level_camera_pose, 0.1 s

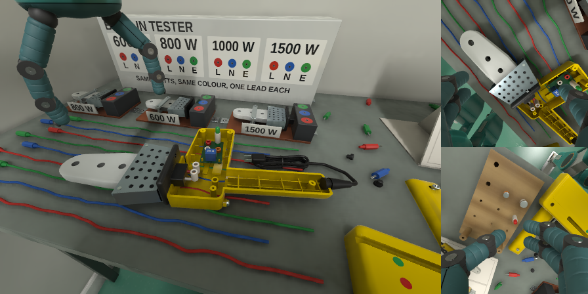R 397 96 52, -7 100 3, -95 -6 -32, 21, tips 0 -19 145, 12 19 146, -12 19 147. L -147 96 225, 0 100 -1, 77 0 63, 110, tips 0 64 146, 12 -63 147, -12 -63 147. Base. Head 14 40. Camera 246, 0 64 77, 100 0 0
R599524263493600503405494468021t500500500i500500500m500500500 L463524306500600499577500563110t500500500i500500500m500500500 B500500500 E500500

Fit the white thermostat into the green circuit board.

R597534263491599504402492480021m500499499 L463524306500600499577500563109i500499501
